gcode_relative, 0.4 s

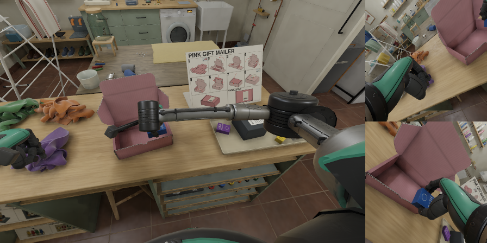R 472 -48 133, 9 -17 -98, 100 5 9, 44, tips 15 18 124, 24 77 125, 6 77 125, -10 43 56, -22 42 51. L 420 271 195, 14 -2 -99, -98 15 -14, 0, tips 21 -44 80, 17 -47 124, 6 -44 75, -10 -40 66, -23 -39 60. Base. Head -19 46. Camera 88 -26 572, 64 -23 -73, -32 -95 1

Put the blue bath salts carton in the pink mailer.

T1 G91 G1 X23.8 Y80.4 Z-12.4 A0.0 B0.0 C0.0 S28.9
T1 M100 (thumb) 0.0 1.7 -0.2
